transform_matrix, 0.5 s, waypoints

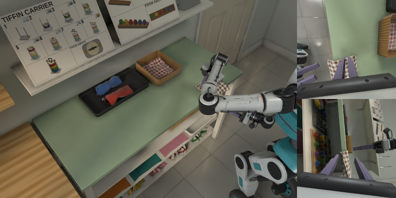R 361 248 780, 82 57 0, 13 -19 97, 64. L 474 340 841, 26 7 -96, 88 39 26, 12. Base. Camera -444 1046 1942, 63 -24 -74, -35 -94 0
right matrix: -0.554 0.133 0.822 0.361 0.799 -0.195 0.569 0.248 0.236 0.972 0.002 0.780; gripper: 0.064
left matrix: -0.390 0.884 0.257 0.474 0.920 0.386 0.067 0.340 -0.040 0.263 -0.964 0.841; gripper: 0.012
base: 0.000 0.000 0.000

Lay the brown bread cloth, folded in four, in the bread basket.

right matrix: -0.388 0.394 0.833 0.383 0.578 -0.600 0.553 0.206 0.718 0.696 0.006 0.777; gripper: 0.061
left matrix: -0.310 0.831 0.462 0.469 0.946 0.319 0.060 0.347 -0.098 0.455 -0.885 0.843
